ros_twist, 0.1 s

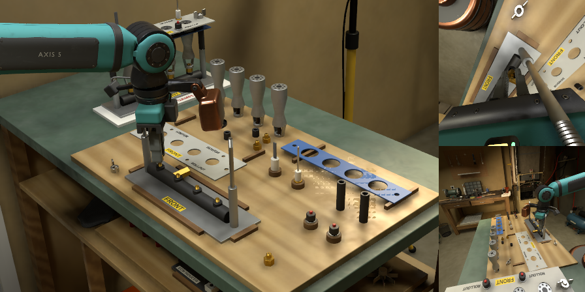R 614 45 932, 0 0 -100, 54 84 0, 15. Camera 218 -1101 1608, 37 79 -48, 89 -44 -5

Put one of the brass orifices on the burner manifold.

twist: {linear: {x: 0.000, y: -0.004, z: -0.028}, angular: {x: 0.00, y: 0.00, z: 0.00}}
gripper: {position: 0.009}
